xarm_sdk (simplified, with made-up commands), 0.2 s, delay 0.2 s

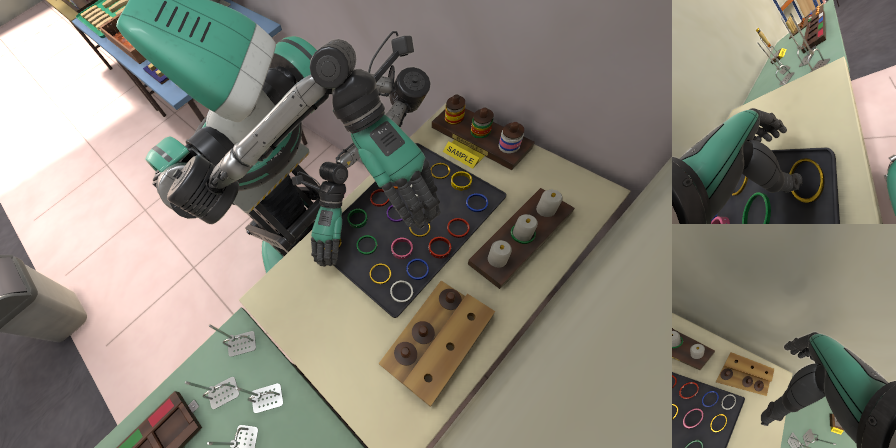R 586 -18 472, 0 0 -100, 99 -17 0, 96, tips 15 -12 123, 21 106 124, 4 106 125, -13 107 122, -28 104 102. L 334 -76 42, 8 -17 -98, -41 89 -19, 70, tips 15 -4 124, 21 -89 126, 4 -89 125, -12 -89 121, -27 -91 108. Base. Camera 816 -288 985, -46 26 -85, 73 66 -20
right.set_servo_cartesian([585.8, -17.5, 471.7, 179.8, 0.0, 80.1])
right.set_gripper_position(850)
right.move_thumb(15.0, -12.0, 123.1)
right.move_index(21.1, 105.6, 124.2)
right.move_middle(4.0, 106.3, 125.3)
right.move_ring(-12.5, 106.7, 121.6)
right.move_little(-28.1, 104.4, 102.2)
left.set_servo_cartesian([333.5, -75.8, 42.1, -169.3, 0.0, -155.4])
left.set_gripper_position(619)
left.move_thumb(14.7, -4.4, 124.0)
left.move_index(21.3, -89.2, 125.7)
left.move_middle(3.7, -89.3, 125.3)
left.move_ring(-12.2, -88.9, 121.1)
left.move_little(-27.2, -91.0, 108.4)
base.move(0.0, 0.0, 0.0)

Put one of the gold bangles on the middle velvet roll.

right.set_servo_cartesian([586.0, -17.6, 471.6, 179.9, 0.0, 80.1])
left.set_servo_cartesian([335.4, -66.1, 28.1, -169.2, -0.1, -155.4])
left.set_gripper_position(617)
left.move_thumb(14.8, -4.5, 124.0)
left.move_index(21.2, -89.7, 125.6)
left.move_middle(3.7, -89.9, 125.3)
left.move_ring(-12.1, -89.1, 121.1)
base.move(-0.1, 0.2, 0.0)
